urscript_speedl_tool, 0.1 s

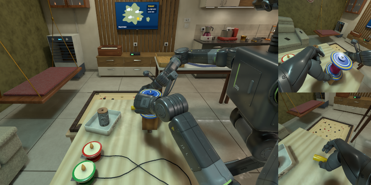R -2 469 772, -53 81 -25, -23 16 96, 38, tips 15 21 124, 23 73 125, 6 74 125, -10 40 66, -22 39 60. L 37 332 523, 21 64 74, 94 8 -34, 50, tips 15 -3 124, 15 -91 126, 6 -43 74, -10 -40 66, -21 -39 60. Base. Camera 537, 0 47 88, 100 0 0

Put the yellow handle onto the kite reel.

speedl(in_tool([0.000, 0.000, 0.000, 0.00, 0.00, 0.00]), a=5) # right
rq_move(153) # right
set_thumb([0.000, 0.000, 0.000]) # right
set_index([0.000, 0.000, 0.000]) # right
set_middle([0.000, 0.000, 0.000]) # right
set_ring([0.000, 0.000, 0.000]) # right
set_little([0.000, 0.000, 0.000]) # right
speedl(in_tool([-0.085, 0.005, 0.037, 0.16, 0.59, -0.26]), a=5) # left
rq_move(123) # left
set_thumb([0.000, 0.000, 0.000]) # left
set_index([0.000, 0.000, 0.000]) # left
set_middle([0.000, 0.000, 0.000]) # left
set_ring([0.000, 0.000, 0.000]) # left
set_little([0.000, 0.000, 0.000]) # left
set_base([0.000, 0.000, 0.00])
